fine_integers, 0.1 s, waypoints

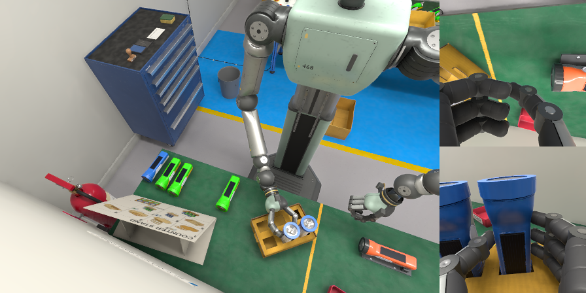R 535 80 909, 74 67 -4, 67 -74 0, 39, tips 0 -29 144, 23 28 146, 0 28 146, -23 28 146. L 381 303 945, 25 -21 -94, 12 98 -19, 0, tips 0 1 145, 23 -11 109, 0 -11 108, -23 -10 108. Base. Camera 808 4 1872, -45 -30 -84, -45 89 -8
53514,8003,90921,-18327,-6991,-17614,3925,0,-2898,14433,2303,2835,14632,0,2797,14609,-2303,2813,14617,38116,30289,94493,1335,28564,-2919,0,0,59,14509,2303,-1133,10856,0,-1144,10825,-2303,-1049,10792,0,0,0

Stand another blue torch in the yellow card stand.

53501,7949,91033,-18325,-6989,-17618,4153,0,-3002,14434,2303,2941,14636,0,2903,14611,-2303,2917,14618,38116,30275,94506,1337,28563,-2920,25,0,12,14553,2303,-1139,10808,0,-1144,10824,-2303,-1064,10808,37,55,-4
